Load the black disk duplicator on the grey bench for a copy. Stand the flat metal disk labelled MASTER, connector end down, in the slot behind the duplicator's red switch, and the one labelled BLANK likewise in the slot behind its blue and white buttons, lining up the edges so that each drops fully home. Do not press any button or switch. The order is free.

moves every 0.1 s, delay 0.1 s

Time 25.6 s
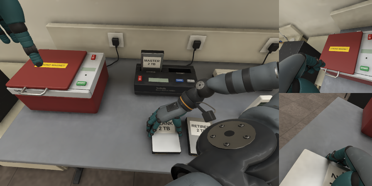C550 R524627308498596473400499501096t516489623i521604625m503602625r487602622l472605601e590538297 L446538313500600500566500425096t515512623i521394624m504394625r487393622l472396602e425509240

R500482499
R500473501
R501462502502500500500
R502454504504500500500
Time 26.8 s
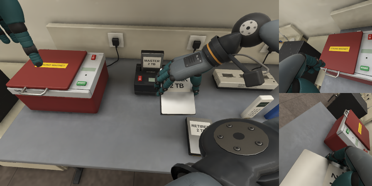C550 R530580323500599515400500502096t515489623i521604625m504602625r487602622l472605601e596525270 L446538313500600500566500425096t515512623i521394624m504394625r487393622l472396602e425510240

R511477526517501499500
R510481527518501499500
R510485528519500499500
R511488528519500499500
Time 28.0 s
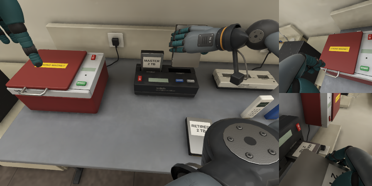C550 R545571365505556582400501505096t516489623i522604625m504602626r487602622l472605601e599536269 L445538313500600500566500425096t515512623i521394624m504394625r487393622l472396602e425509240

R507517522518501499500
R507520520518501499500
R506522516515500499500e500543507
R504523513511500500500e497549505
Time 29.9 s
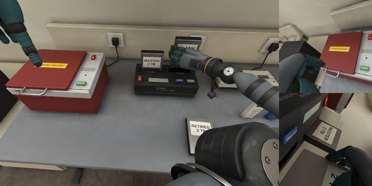C550 R549591381506525597400500506096t516488623i522604625m504601626r487602622l472605601e597568274 L445538313500600500566500425096t515512623i521394624m504394625r487393622l472396602e425509240

R500502498497498500500t496552501r501493501
hold
R500498498
R500498498500500500500
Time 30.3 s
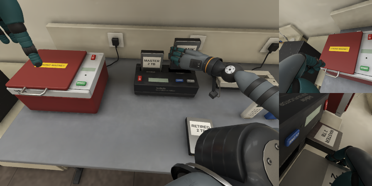C550 R549592381503529596400500503096t516488623i522604625m505601626r488602622l472605601e597569274 L445538313500600500566500425096t515512623i521394624m504394625r487393622l472396602e425509240

hold
R500499499
R500502499499500501500
R500506499
R500506499500500501500
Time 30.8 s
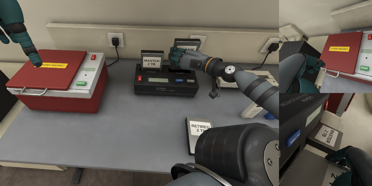C550 R549593381503530595400500503096t515488623i522604625m505601626r488602622l472605601e597570275 L445538313500600500566500425096t515512623i521394624m504394625r487393622l472396602e425509240

R500505498
R500504498
R500504498
R500501498500500500500
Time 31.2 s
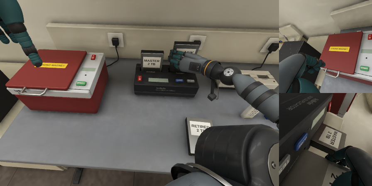C550 R549597382503530595400499503096t515488623i522604625m505601626r488602622l472605601e595574274 L445538313500600500566500425096t515512623i521394624m504394625r487393622l472396602e425509240

hold
hold
R499505498
R500514498
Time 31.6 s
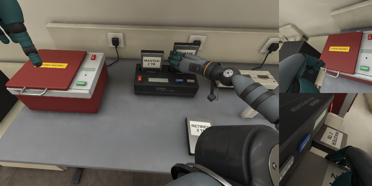C550 R549598381503531595400499503096t515488623i522604625m505601626r488602622l472605601e595574274 L445538313500600500566500425096t515512623i521394624m504394625r487393622l472396602e425509240

R500518498t498552501i498474504
R500518498
R499513498
R500509498t498539504i498481504m501488500r500495501
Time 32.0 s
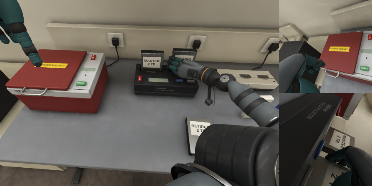C550 R549606382503531595400499503096t515488623i522604625m505601626r488602622l472605601e592581273 L445538313500600500566500425096t515512623i521394624m504394625r487393622l472396602e425509240

R500504498t499513503i499494502m500496500r500498500
R500501498t500499500i500501500m500501500r500501500
Ri500502499m500502500r500502500l500502499
Rt500499499i500502499m500502500r500502500l500503498
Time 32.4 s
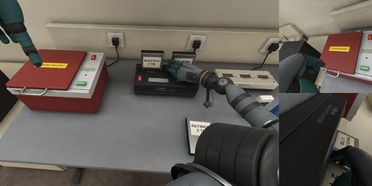C550 R549608382503530595400499503096t515485622i522605625m505603625r488603621l472606601e591584273 L445538313500600500566500425096t515512623i521394624m504394625r487393622l472396602e425509240

R500500498t500499499i500503499m500502500r500502500l500503498
Rt499496498i500508497m500506498r500506498l500504497
Rt499497497i499509495m500507497r500508497
Rt500498498i499504498r500506498l500501499
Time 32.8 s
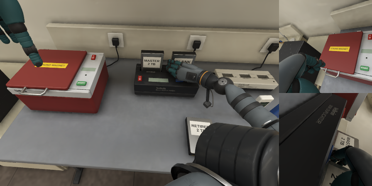C550 R549608382503530595400499503096t515483621i522608623m505606625r488606621l472609599e591584273 L445538313500600500566500425096t515512623i521394624m504394625r487393622l472396602e425509240

R500500498t500502500i499500499m499503499l500498501
Ri500501499
R500500499
hold
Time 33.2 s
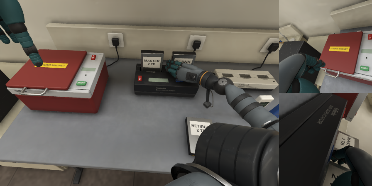C550 R549609382503530595400499503096t515483621i521608623m504611623r488612619l472609599e591584273 L445538313500600500566500425096t515512623i521394624m504394625r487393622l472396602e425509240

Rt500499500
hold
R499497494
R499493486
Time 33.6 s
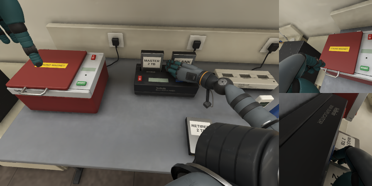C550 R549609382503531595400499503096t515483620i521608623m504612623r488612619l472609599e591584273 L445538313500600500566500425096t515512623i521394624m504394625r487393622l472396602e425509240

R499489478
R498484471
R498479467
R498475466e513470475
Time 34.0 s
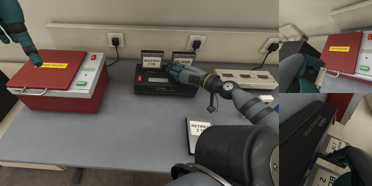C550 R549603371503531595400499503096t515483620i521608623m504612623r488612619l472609599e594579266 L445538313500600500566500425096t515512623i521394624m504394625r487393622l472396602e425509240

R498472468
R497473473
R498476481
R499481489
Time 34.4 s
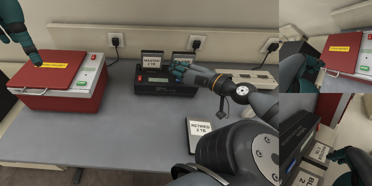C550 R548591358503531595400499503096t515483620i521608623m504612623r488612619l472609599e599563254 L445538313500600500566500425096t515512623i521394624m504394625r487393622l472396602e425510241

R500488494
hold
hold
R499499499
hold
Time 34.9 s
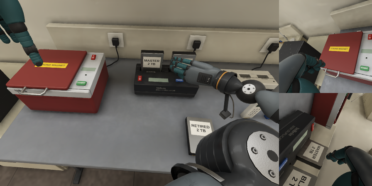C550 R548588357503531595400499503096t515483620i521608623m504612623r488612619l472609599e599561253 L445538313500600500566500425096t515512623i521394624m504394625r487393622l472396602e425510241

hold
hold
hold
hold
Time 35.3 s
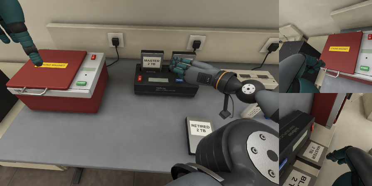C550 R547588357503531595400499503096t515483620i521608623m504612623r488612619l472609599e599560253 L445538313500600500566500425096t515512623i521394624m504394625r487393622l472396602e425510241

hold
hold
hold
hold
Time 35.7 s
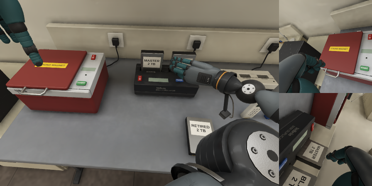C550 R547588357503531595400499503096t515483620i521608623m504612623r488612619l472609599e599561253 L445538313500600500566500425096t515512623i521394624m504394625r487393622l472396602e425510241

hold
hold
hold
hold
hold
hold
hold
hold
hold
hold
hold
hold
Ri500504498
done
